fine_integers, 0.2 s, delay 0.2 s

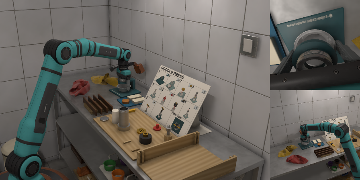R 744 458 50, 0 0 -100, -26 97 0, 99. Camera 171 -1348 767, 32 87 -37, 94 -34 0
74388,45766,5033,-4115,31130,-31,9884

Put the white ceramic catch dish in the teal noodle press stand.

74454,45641,4769,-4116,31131,-29,8885
